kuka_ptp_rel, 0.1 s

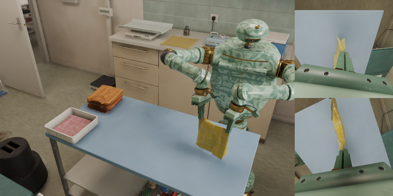R joints 113 32 -98 98 -112 89 -37, 536 -99 218, 20 15 -97, 96 -24 16, 3. L joints 107 17 -92 75 -116 101 102, 581 54 216, 12 -11 -99, 96 -24 15, 2. Torso joints 301. Base. Camera 1611 196 1001, -74 -42 -52, -49 87 -2

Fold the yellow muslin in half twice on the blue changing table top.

R: PTP_REL {A1 -0.10, A2 -0.45, A3 -0.25, A4 -1.56, A5 0.50, A6 -0.16, A7 -2.99}
R: GRIP(0.0)
L: PTP_REL {A1 -0.31, A2 0.54, A3 0.30, A4 1.00, A5 -0.55, A6 -0.38, A7 2.47}
L: GRIP(0.0)
